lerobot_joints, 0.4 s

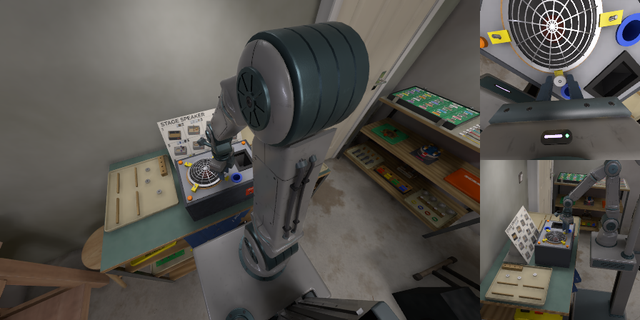R joints -3 2 0 138 1 38 141, 367 17 1049, 2 1 -100, 66 -75 1, 29. Torso joints 592. Base. Camera -7 118 1599, 58 -27 -77, -42 -91 0
{"j1.pos": -3.1, "j2.pos": 2.5, "j3.pos": -0.2, "j4.pos": 138.4, "j5.pos": 0.7, "j6.pos": 38.1, "j7.pos": 141.0, "grip.pos": 27, "t1.pos": 591.9, "forward.pos": 0.0, "left.pos": 0.0, "turn_left.pos": 0.0}

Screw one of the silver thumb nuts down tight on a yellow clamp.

{"j1.pos": -1.4, "j2.pos": 2.6, "j3.pos": 1.6, "j4.pos": 138.3, "j5.pos": -0.1, "j6.pos": 38.4, "j7.pos": 90.6, "grip.pos": 27, "t1.pos": 591.9, "forward.pos": 0.0, "left.pos": 0.0, "turn_left.pos": 0.0}
